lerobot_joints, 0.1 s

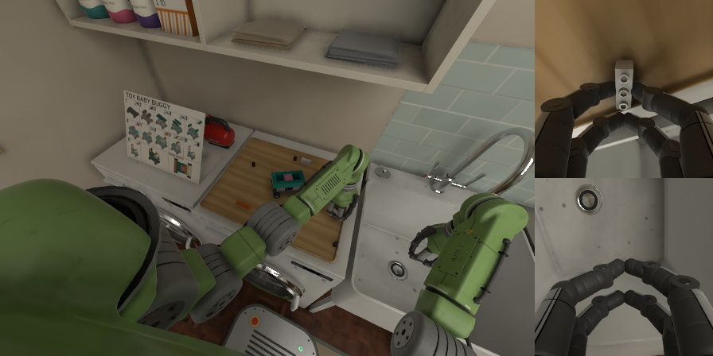R joints 15 -13 78 48 119 150 -72, 493 -291 66, 0 0 -100, -100 7 0, 0, tips 18 -5 146, 18 8 146, -18 7 145, -18 -6 145. L joints -23 19 55 26 147 127 -47, 548 -44 31, -10 -19 -98, 89 -46 0, 9, tips 19 12 145, 18 -13 146, -18 -4 145, -18 5 145. Torso joints 691. Base. Camera 103 54 684, 57 27 -77, 43 -90 1
{"right_j1.pos": 14.9, "right_j2.pos": -12.7, "right_j3.pos": 78.1, "right_j4.pos": 47.6, "right_j5.pos": 119.5, "right_j6.pos": 149.6, "right_j7.pos": -71.8, "right_grip.pos": 0, "right_thumb_x.pos": 18.2, "right_thumb_y.pos": -5.3, "right_thumb_z.pos": 146.3, "right_index_x.pos": 18.4, "right_index_y.pos": 7.7, "right_index_z.pos": 146.3, "right_middle_x.pos": -18.4, "right_middle_y.pos": 6.6, "right_middle_z.pos": 145.4, "right_ring_x.pos": -18.4, "right_ring_y.pos": -6.4, "right_ring_z.pos": 145.4, "left_j1.pos": -23.2, "left_j2.pos": 19.3, "left_j3.pos": 54.7, "left_j4.pos": 26.4, "left_j5.pos": 146.7, "left_j6.pos": 126.7, "left_j7.pos": -46.5, "left_grip.pos": 7, "left_thumb_x.pos": 18.6, "left_thumb_y.pos": 11.9, "left_thumb_z.pos": 145.3, "left_index_x.pos": 18.4, "left_index_y.pos": -12.8, "left_index_z.pos": 145.9, "left_middle_x.pos": -18.4, "left_middle_y.pos": -4.4, "left_middle_z.pos": 145.3, "left_ring_x.pos": -18.4, "left_ring_y.pos": 4.9, "left_ring_z.pos": 144.9, "t1.pos": 691.0, "forward.pos": 0.0, "left.pos": 0.0, "turn_left.pos": 0.0}

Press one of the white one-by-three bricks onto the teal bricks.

{"right_j1.pos": 14.9, "right_j2.pos": -12.7, "right_j3.pos": 78.2, "right_j4.pos": 47.6, "right_j5.pos": 119.5, "right_j6.pos": 149.6, "right_j7.pos": -71.8, "right_grip.pos": 0, "right_thumb_x.pos": 18.2, "right_thumb_y.pos": -3.1, "right_thumb_z.pos": 145.3, "right_index_x.pos": 18.4, "right_index_y.pos": 3.6, "right_index_z.pos": 144.5, "right_middle_x.pos": -18.4, "right_middle_y.pos": 3.1, "right_middle_z.pos": 145.0, "right_ring_x.pos": -18.4, "right_ring_y.pos": -2.7, "right_ring_z.pos": 144.2, "left_j1.pos": -23.2, "left_j2.pos": 19.3, "left_j3.pos": 54.7, "left_j4.pos": 26.4, "left_j5.pos": 146.7, "left_j6.pos": 126.7, "left_j7.pos": -46.5, "left_grip.pos": 0, "left_thumb_x.pos": 18.6, "left_thumb_y.pos": -15.8, "left_thumb_z.pos": 129.6, "left_index_x.pos": 18.4, "left_index_y.pos": 26.6, "left_index_z.pos": 120.5, "left_middle_x.pos": -18.4, "left_middle_y.pos": 31.8, "left_middle_z.pos": 118.1, "left_ring_x.pos": -18.4, "left_ring_y.pos": -31.2, "left_ring_z.pos": 117.9, "t1.pos": 691.0, "forward.pos": 0.0, "left.pos": 0.0, "turn_left.pos": 0.0}
